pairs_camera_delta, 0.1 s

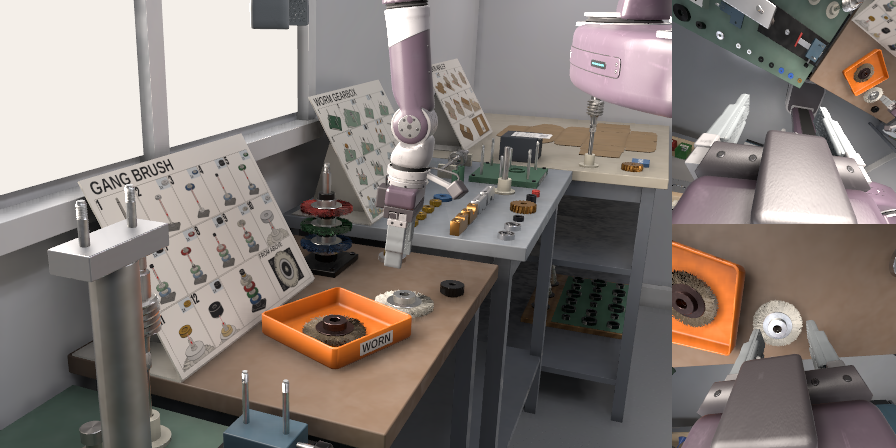R 106 50 1248, -9 94 32, 30 -28 91, 62. L -44 -173 600, -1 96 29, 11 -29 95, 94. Base. Camera 497, 1 -96 -29

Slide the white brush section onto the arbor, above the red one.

R: position x=+8 y=+17 z=-11 rotation rx=-1.5 ry=-1.2 rz=-4.6 | L: position x=+0 y=+0 z=+0 | base forward=+0 left=+0 turn_left=+0.0
